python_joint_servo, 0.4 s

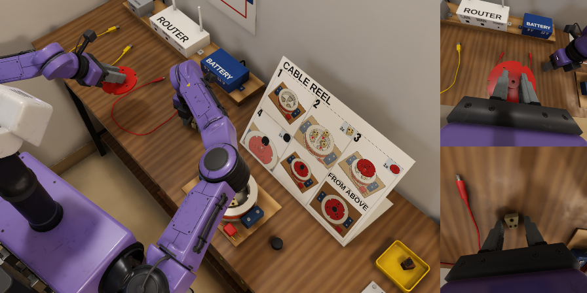R joints 102 0 72 63 81 96 24, 547 53 20, 0 0 -100, 11 -99 0, 44. L joints 149 85 52 137 59 78 19, 473 256 178, 67 -17 -72, -24 -97 0, 25. Torso joints 589. Camera -13 -525 1089, 42 36 -83, 60 -80 -4
right.servo_j([1.788, -0.004, 1.252, 1.098, 1.406, 1.677, 0.418])
right.gripper.move(0.044)
left.servo_j([2.594, 1.480, 0.915, 2.390, 1.022, 1.369, 0.336])
left.gripper.move(0.025)
torso.move(0.589)

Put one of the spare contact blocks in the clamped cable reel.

right.servo_j([1.785, -0.006, 1.251, 1.095, 1.405, 1.675, 0.418])
right.gripper.move(0.004)
left.gripper.move(0.000)
